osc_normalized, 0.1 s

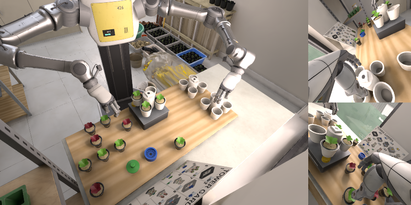R 559 -162 155, 0 0 -100, 86 51 0, 74, tips 11 6 134, 26 96 136, 7 96 135, -11 43 71. L 666 435 128, 0 0 -100, -53 85 0, 75, tips 11 -5 134, 25 -97 136, 7 -97 136, -11 -43 71. Camera 1094 -166 795, -59 27 -76, 38 92 3

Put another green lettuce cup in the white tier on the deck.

[-0.020, -0.068, -0.060, 0.000, -0.001, 0.010, -0.44, 0.000, 0.000, 0.000, 0.000, 0.000, 0.000, 0.000, 0.000, 0.000, 0.000, 0.000, 0.000, -0.002, -0.002, 0.003, 0.000, 0.000, 0.000, -0.46, 0.000, 0.000, 0.000, 0.000, 0.000, 0.000, 0.000, 0.000, 0.000, 0.000, 0.000, 0.000]
